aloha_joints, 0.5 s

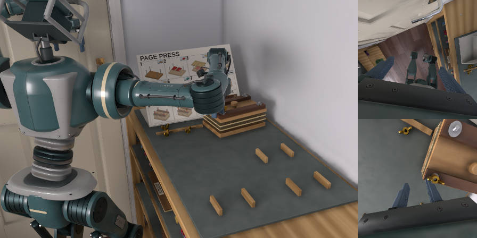R joints 71 108 -65 116 98 -94 -62, 275 -499 125, 0 0 -100, 95 -32 0, 40. L joints 138 37 -107 100 -51 98 -120, 388 150 310, 0 0 -100, 0 -100 0, 110. Torso joints 370. Base. Camera -982 -744 708, 86 27 -43, 28 -96 -4
[2.413, 0.640, -1.859, 1.740, -0.883, 1.704, -2.093, 1.00, 1.243, 1.892, -1.129, 2.033, 1.715, -1.641, -1.074, 0.37, 0.370, 0.000, 0.000, 0.000]

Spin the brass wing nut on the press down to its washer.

[2.412, 0.640, -1.860, 1.739, -0.883, 1.704, -2.094, 1.00, 1.224, 1.763, -1.080, 1.994, 1.692, -1.680, -0.993, 0.36, 0.370, 0.000, 0.000, 0.000]
